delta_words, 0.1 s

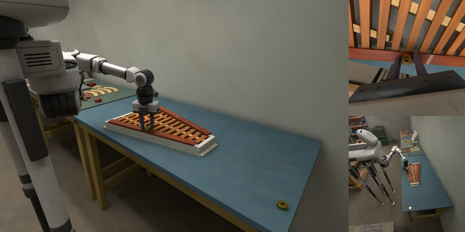R -127 399 821, 0 100 0, 98 0 -19, 35. Base. Camera 468, 0 39 92, 100 1 0

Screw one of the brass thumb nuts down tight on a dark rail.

R ccw 30
